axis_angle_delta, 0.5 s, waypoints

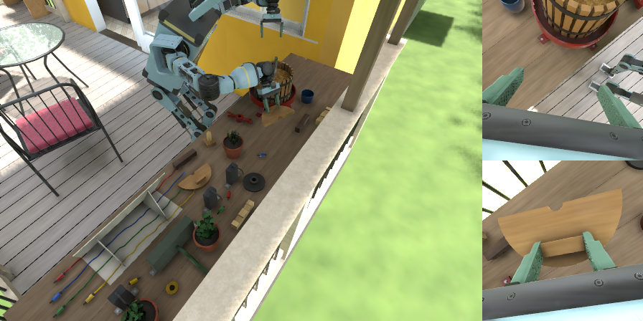R 627 -290 203, 36 -32 -87, -67 -74 -1, 58. L 501 256 316, 14 -40 -90, -94 -33 0, 110. Base. Camera 759 -1430 1168, -16 60 -78, 97 26 0

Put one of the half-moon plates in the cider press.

right position: -1.1 3.6 6.6; rotation: 0.00 0.00 1.00 33.4; gripper: 4.9
left position: 0.0 0.0 -0.1
base: 0.0 0.0 0.0
